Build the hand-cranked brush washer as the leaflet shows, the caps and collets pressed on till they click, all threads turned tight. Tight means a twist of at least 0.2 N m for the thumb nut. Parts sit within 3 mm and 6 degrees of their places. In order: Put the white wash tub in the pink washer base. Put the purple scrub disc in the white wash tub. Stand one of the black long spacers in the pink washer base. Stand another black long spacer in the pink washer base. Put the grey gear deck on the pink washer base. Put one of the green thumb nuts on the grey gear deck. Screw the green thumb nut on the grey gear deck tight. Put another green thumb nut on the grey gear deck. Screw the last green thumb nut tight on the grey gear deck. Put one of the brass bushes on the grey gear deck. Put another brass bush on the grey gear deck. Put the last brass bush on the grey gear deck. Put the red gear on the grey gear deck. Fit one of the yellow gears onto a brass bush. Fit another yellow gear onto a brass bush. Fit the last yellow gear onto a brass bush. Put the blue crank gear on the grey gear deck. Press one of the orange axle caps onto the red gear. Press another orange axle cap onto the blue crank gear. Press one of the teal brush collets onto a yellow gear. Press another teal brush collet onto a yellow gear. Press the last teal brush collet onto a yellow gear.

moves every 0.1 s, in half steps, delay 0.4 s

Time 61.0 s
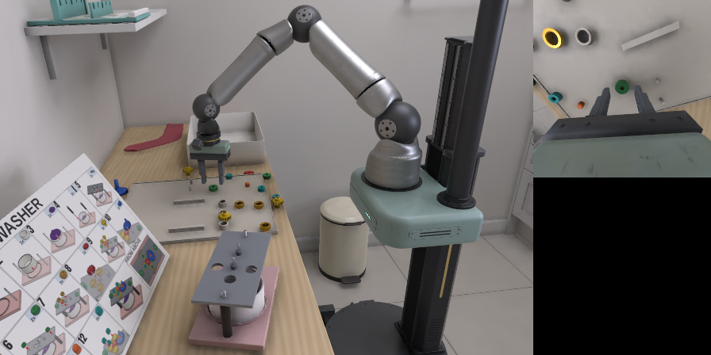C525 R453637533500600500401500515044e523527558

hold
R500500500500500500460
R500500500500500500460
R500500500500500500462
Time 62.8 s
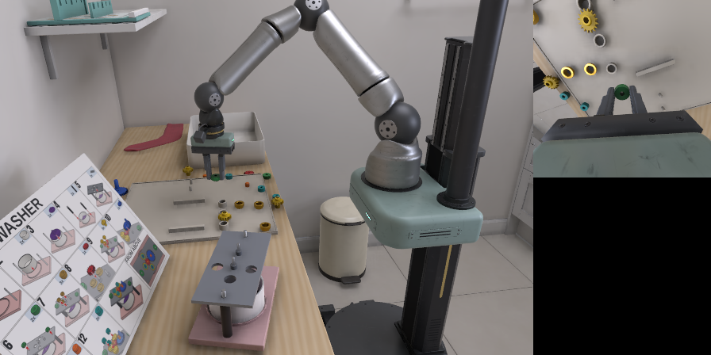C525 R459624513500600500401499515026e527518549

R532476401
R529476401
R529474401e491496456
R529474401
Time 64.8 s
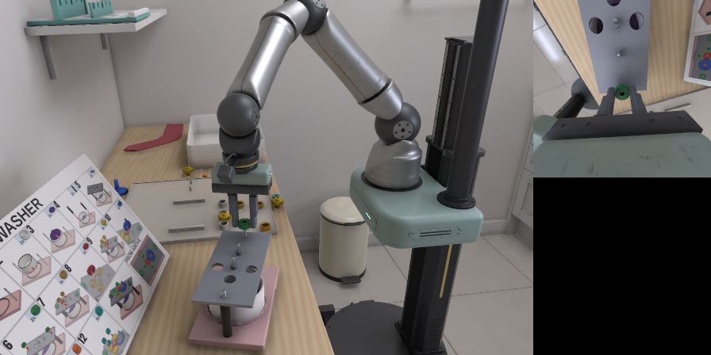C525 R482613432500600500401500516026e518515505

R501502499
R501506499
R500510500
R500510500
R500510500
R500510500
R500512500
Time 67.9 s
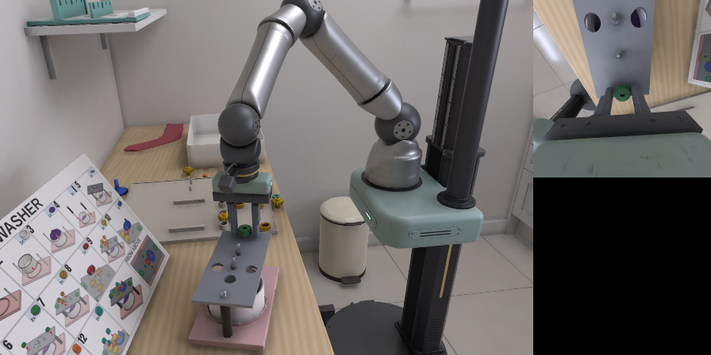C525 R482618432500600500401500516027e517516504

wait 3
R500500503
hold
hold
R501502501500550500500
R501502501500600500500
R501502501500614500500
R501500501500616500500e526482475
R501500501500618500500
R501500501500618500500
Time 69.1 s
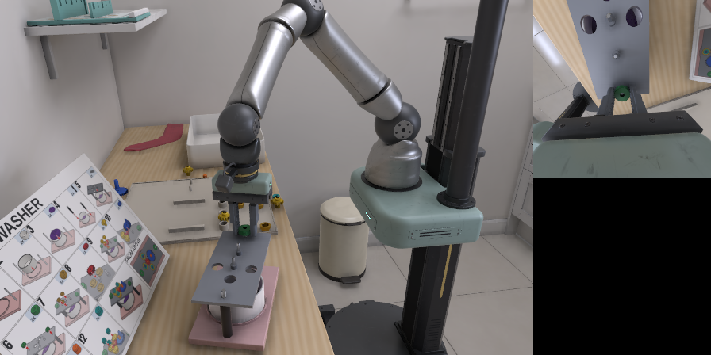C525 R482618432500600500405500531026e518515503

R501500501500618500500
R501500501500618500500
R501500501500618500500e522492477
R501500501500618500500
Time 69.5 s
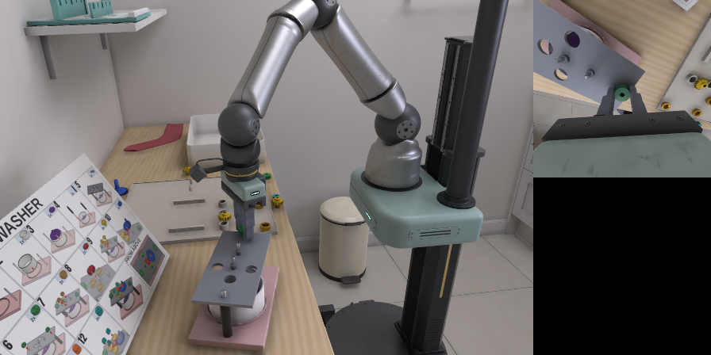C525 R482618432500600500463500593026e524511497

R500500500500618500500
R500500500500618500500
R500500500500616500500
R500500500500608500500
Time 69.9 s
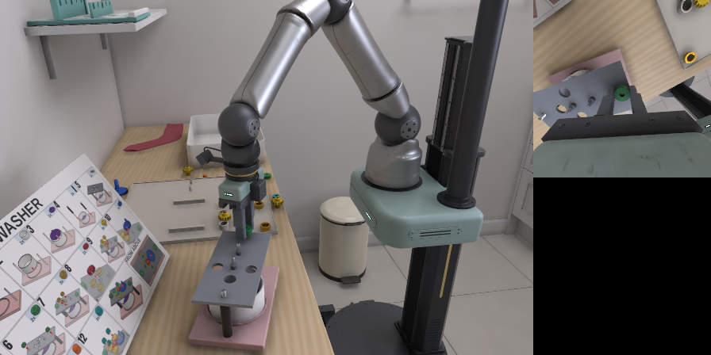C525 R482618433500600500550500587026e530508491

R500500500500566500500
R500500500500522500500
hold
hold
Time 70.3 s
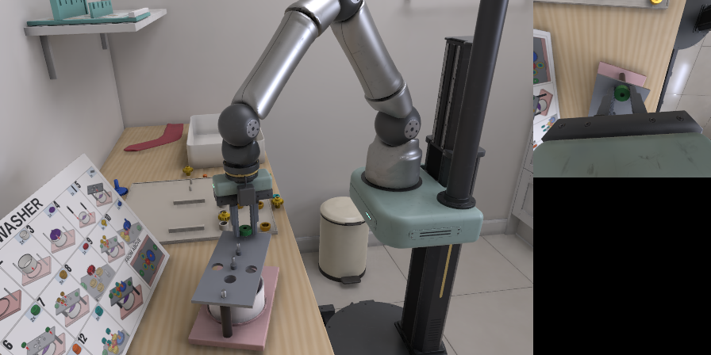C525 R482618433500600500599500514026e535507485

R500500500500500500510
R500500500500500500508
hold
hold
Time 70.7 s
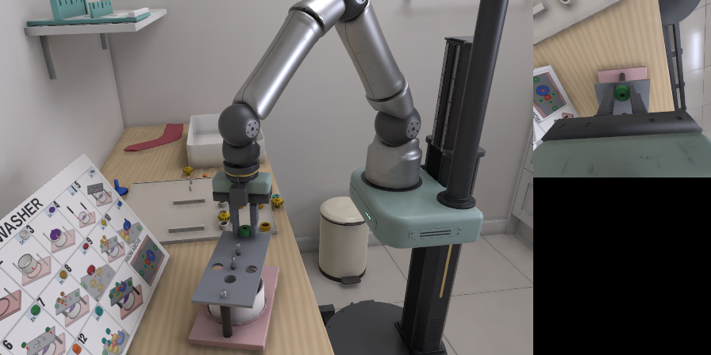C525 R483618433500600500599500484026e536507483

R500500500500492500500e493502507
R500500500500450500500e485502516
R500500500500406500500
R500500500500388500500
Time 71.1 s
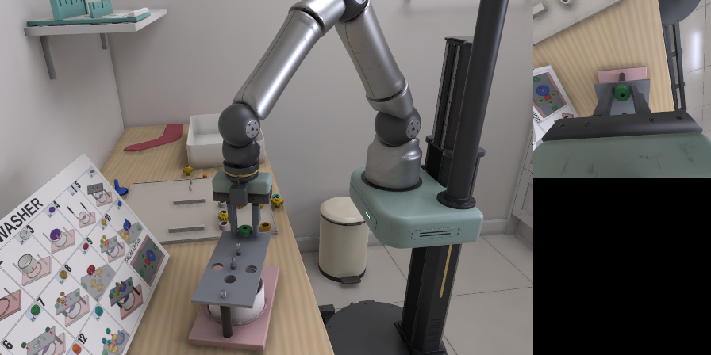C525 R483618433500600500599500484034e536507483

R500500500500384500500
R500500500500384500500
R500500500500384500500e474510528
R500500500500384500500
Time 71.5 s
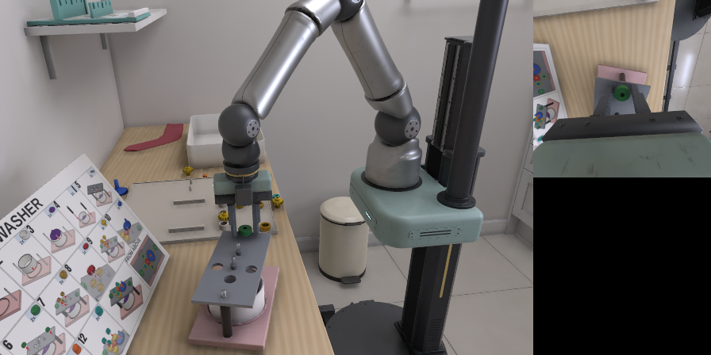C525 R483618433500600500598500522034e534507486

R500500500500384500500
R501500499501384499500
R500500500501384499500
R499500501500384500500e470518532
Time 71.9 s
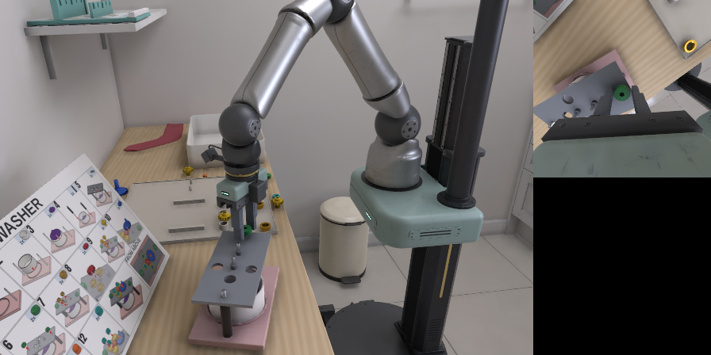C525 R483618432499600500544500590034e529509492

R500502500500384500500
R500502500500384500500
R501500499499384499500
R501500501500384500500e467526532
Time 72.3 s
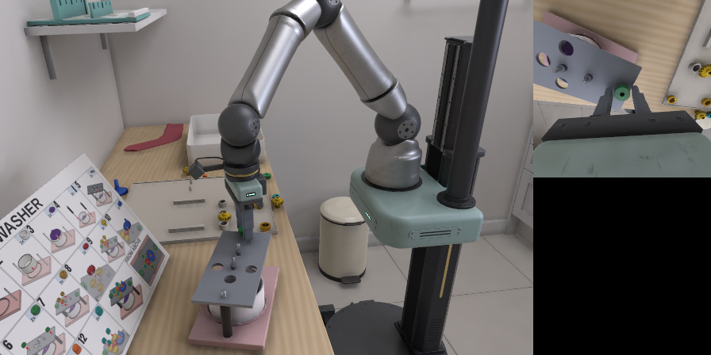C525 R482618432500600500457500590034e524511497

R499500501500384500500
R500500500500384500500
R500500500500384500500
R500500500500384500500e467536527
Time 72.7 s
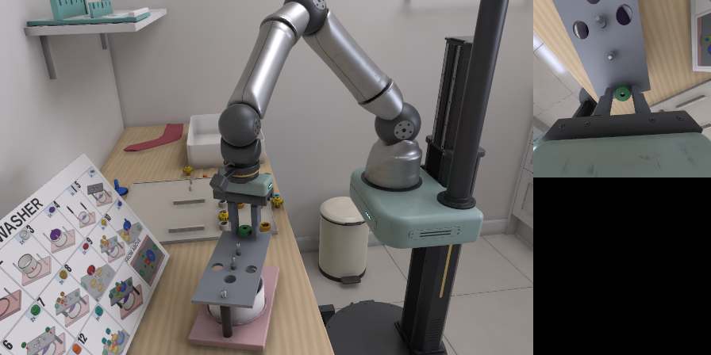C525 R483618432500600500403500523034e517516504

R500500500500384500500
R500502500500384500500
R500502500500384500500
R500500500500384500500e470544521
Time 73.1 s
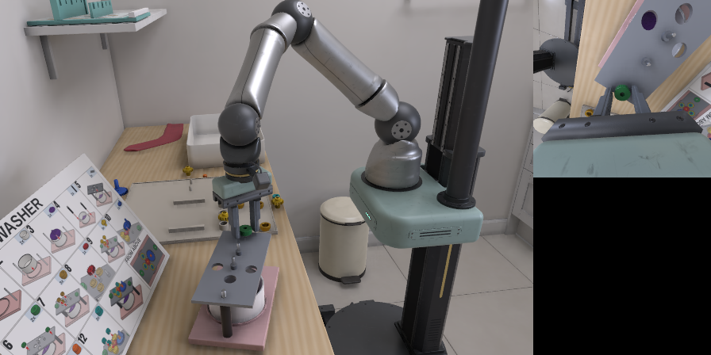C525 R483618433500600500422500438034e511522510

R500500500500392500482
R500500500500434500500
R500500500500478500500
hold
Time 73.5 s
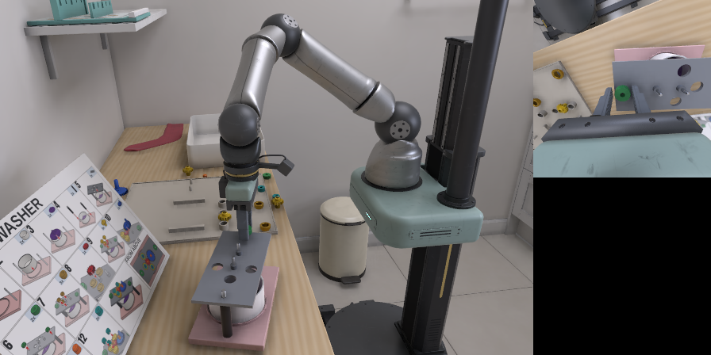C525 R482618433500600500500500400034e504530516

hold
hold
R500502500500550500500
R500502500500600500500e521468487
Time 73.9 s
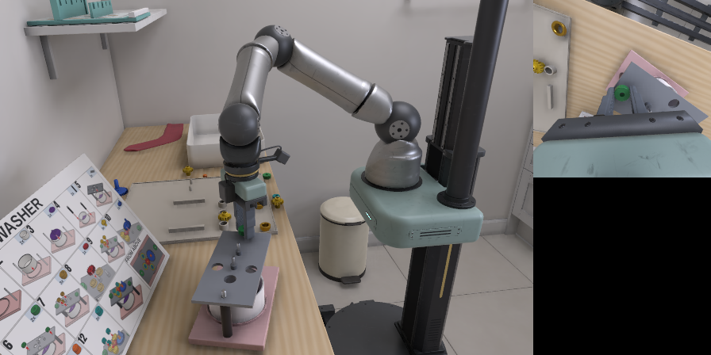C525 R482618433500600500550500413026e500536518

R500502500500616500500
R500500500500610500500
R500500500500584500500
R500500500500554500500
R500500500500540500500e505492494
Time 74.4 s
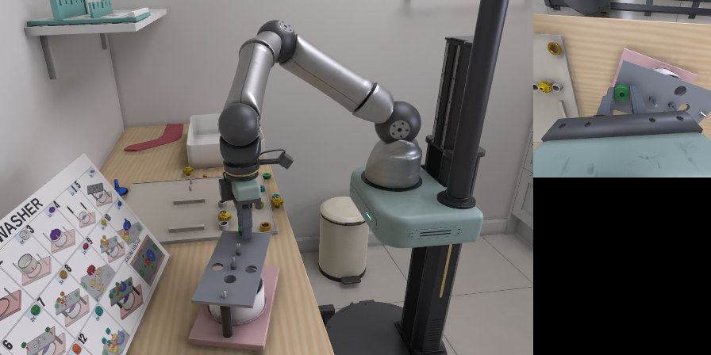C525 R482618432500600500514500401026e503532517

R500500500500538500500
R500500500500538500500
R500500500500544500500
R500500500500572500500
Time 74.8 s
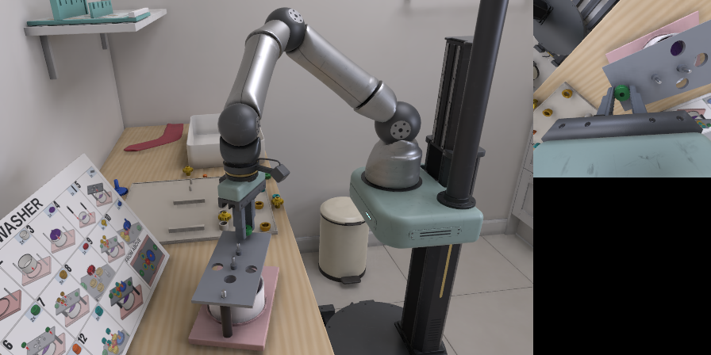C525 R482618432500600500452500413026e508525513

R500500500500600500500
R501500501500612500500e529474475
R501500501500610500500
R501500501500584500500
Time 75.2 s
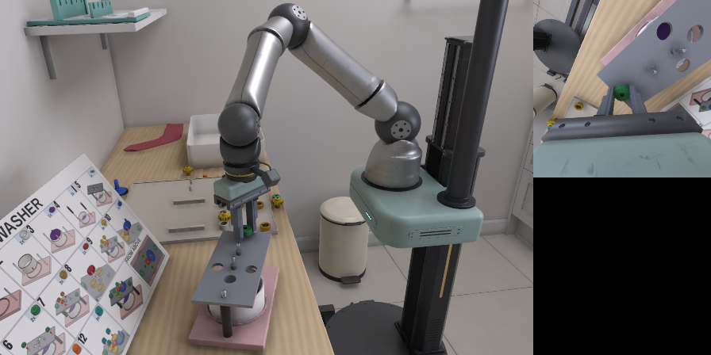C525 R482618432500600500427500432026e510523511

R501500501500554500500
R501500501500540500500
R501500501501538499500
R501500501500538500500
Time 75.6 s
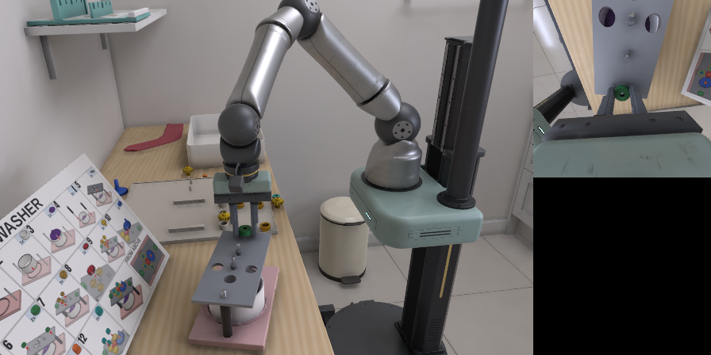C525 R482618432500600500400500506026e516517505

R501500501500544500500
R501500501501572499500e512490484
R501500501501594499500
R501500501500580500500
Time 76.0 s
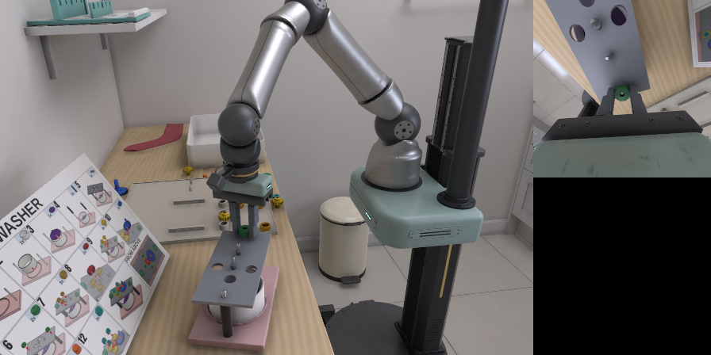C525 R482618432500600500409500542026e519514502

R501500501500554500500
R501500501501540499500
R501500501501538499500
R501500501500538500500
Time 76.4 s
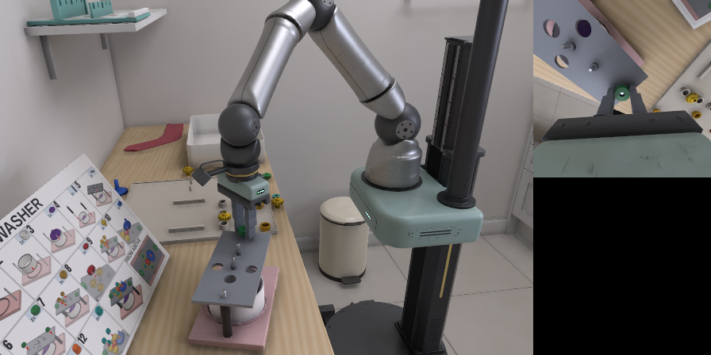C525 R482618432500600500443500582026e522512499

R501500501500544500500
R501500501501570499500e511496488
R501500501501600499500
R500500500500614500500
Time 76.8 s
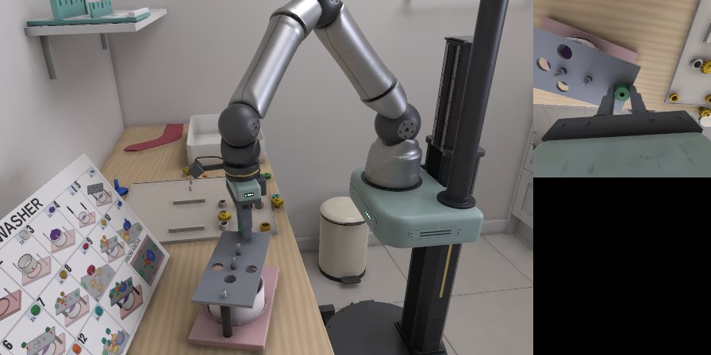C525 R482618432500600500476500597026e525510496

R500500500500616500500
R500500500500616500500
R500500500500608500500e516496482
R500498500500566500500
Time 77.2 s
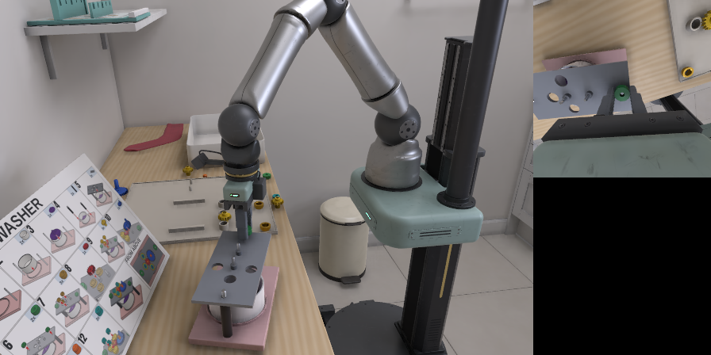C525 R482618433500600500530500595026e528509493

R500498500500522500500
hold
hold
hold
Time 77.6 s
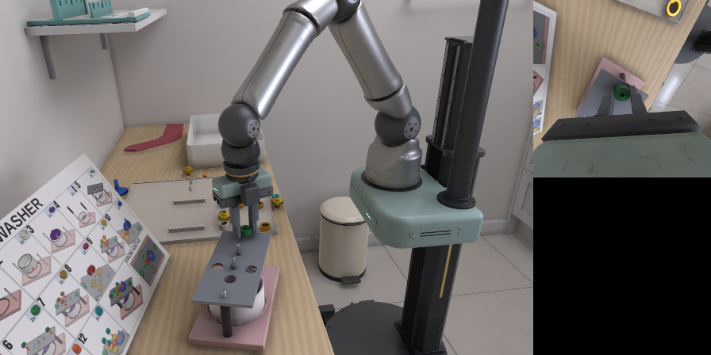C525 R482618433500600500593500538026e533507487

hold
hold
R500496500
hold
hold
R500496500500500500510
R500496500500500500508
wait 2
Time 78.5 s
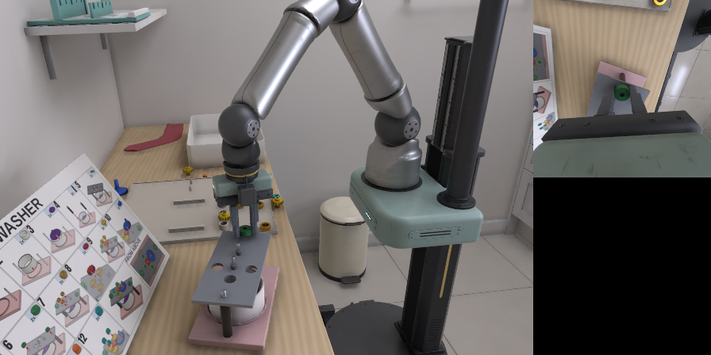C525 R482618433500600500596500529026e533507487

R500502500500472500500
R500502500500426500500
R500500500500394500500
R501500501500384500500
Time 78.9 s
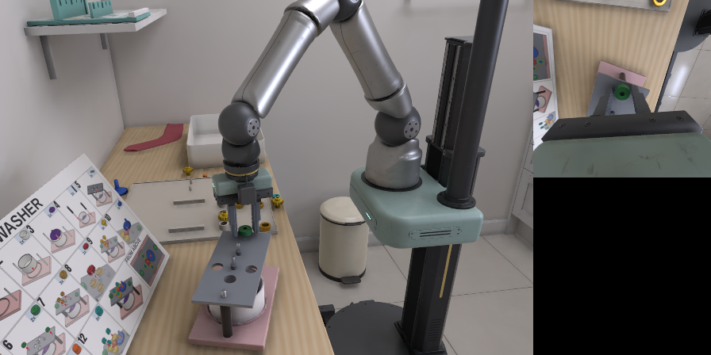C525 R482617433500600500596500529034e534507487

R501502501501384499500
R499502501501384499500e470512529
R499500499500384500500
R500500500500384500500
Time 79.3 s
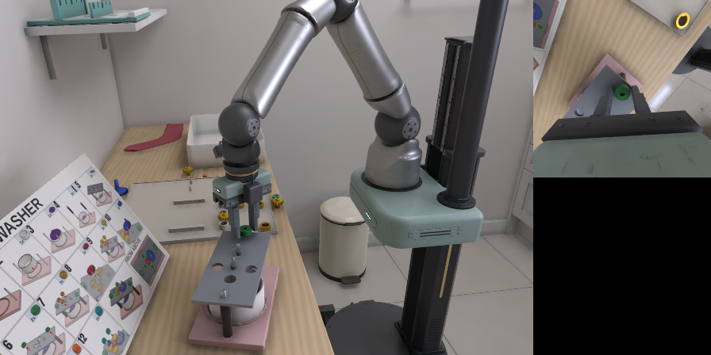C525 R482617432499600500571500570034e531508490

R501500499500384500500
R500500500499384499500e470518532
R499500501500384500500
R499500501500384500500
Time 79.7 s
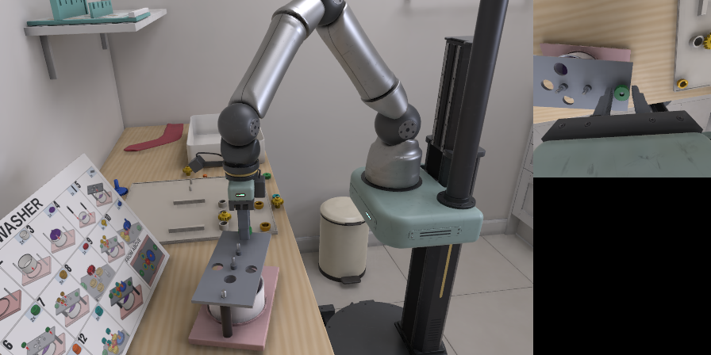C525 R482617433500600500489500599034e526510495

R501500499500384500500e467526529
R500500500500384500500
R500500500500386500500
R500500500500384500500
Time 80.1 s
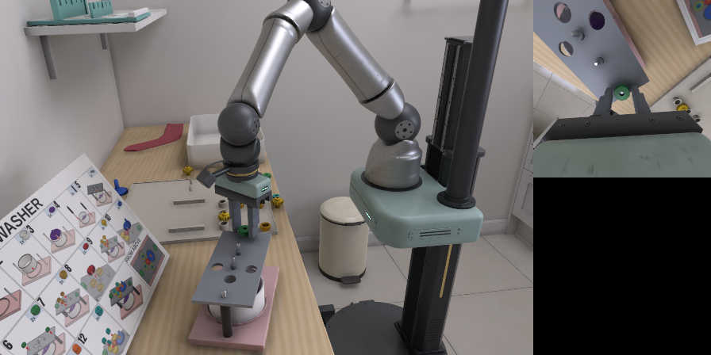C525 R482617433500600500415500553034e520514502

R500502500500384500500e466536528
R500502500500384500500
R500500500500384500500
R500500500500384500500e471540522
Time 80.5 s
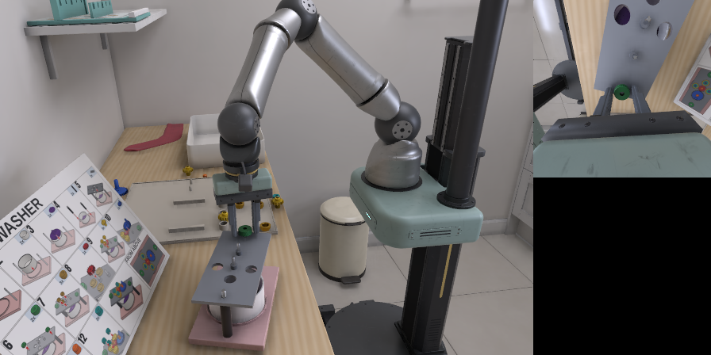C525 R482617432500600500405500467034e513519508

R500500500500384500500
R500500500500384500500
R501500499500410500482e478534515
R500502500500458500500
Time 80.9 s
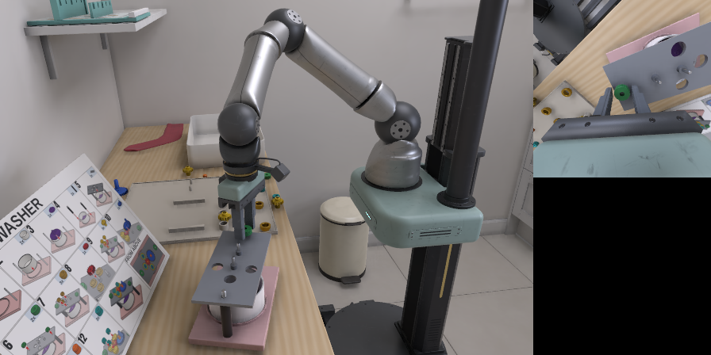C525 R482617433500600500467500406034e506527514

hold
hold
hold
hold
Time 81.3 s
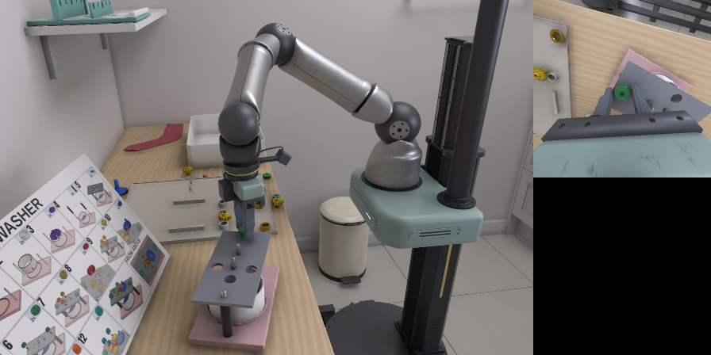C525 R482617432500600500546500411029e501536518

R500502500500550500500
R500502500500600500500
R500502500500616500500
R500502500500616500500e526464481
R500502500500616500500
